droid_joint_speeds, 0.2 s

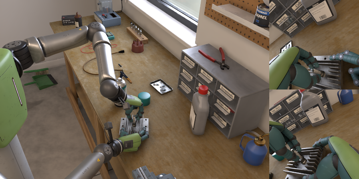R joints 57 20 -86 89 9 -16 128, 539 171 35, -11 91 -40, 99 12 1, 79, tips 15 2 124, 23 96 126, 7 96 125, -10 43 56, -22 42 51. L joints 96 43 -110 113 53 -88 117, 536 214 68, 0 -1 -100, -76 -65 0, 16, tips 15 -31 124, 24 -62 125, 6 -62 125, -10 -40 66, -22 -39 59. Camera 682 -644 887, -13 79 -60, 99 16 -1

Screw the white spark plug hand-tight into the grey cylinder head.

[0.00, 0.00, 0.00, 0.00, 0.00, 0.00, 0.00, 0.33, 0.000, 0.000, 0.000, 0.000, 0.000, 0.000, 0.000, 0.000, 0.000, 0.000, 0.000, 0.000, 0.000, 0.000, 0.000, -0.20, -0.53, 0.26, -0.70, 0.80, -1.00, 1.54, 0.83, 0.000, 0.000, 0.000, 0.000, 0.000, 0.000, 0.000, 0.000, 0.000, 0.000, 0.000, 0.000, 0.000, 0.000, 0.000]
